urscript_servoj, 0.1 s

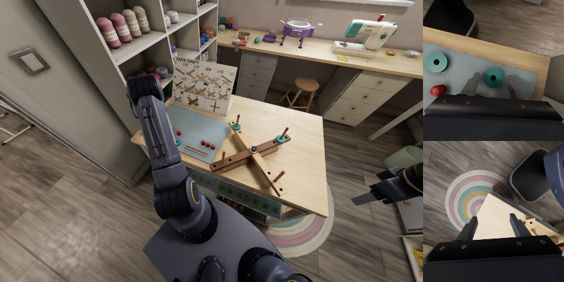R joints -3 8 2 99 -21 75 -40, 406 -260 233, 0 0 -100, -77 64 0, 70. L joints 46 40 -18 67 -13 78 -31, 262 628 39, -38 -16 -91, -39 92 0, 59. Torso joints 469. Base. Head 37 54. Camera 31 46 674, 47 36 -81, 61 -80 0
servoj([-0.0460, 0.1390, 0.0307, 1.7326, -0.3684, 1.3131, -0.6960]) # right
rq_move(93) # right
servoj([0.8035, 0.6914, -0.3207, 1.1707, -0.2232, 1.3542, -0.5358]) # left
rq_move(117) # left
set_torso([0.469])
set_base([0.000, 0.000, 0.0000])
set_head([0.6512, 0.9356])

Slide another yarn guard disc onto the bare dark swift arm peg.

servoj([0.8102, 0.7137, -0.3187, 1.1707, -0.2202, 1.3328, -0.5327]) # left
rq_move(210) # left
set_base([0.000, 0.000, -0.0004])
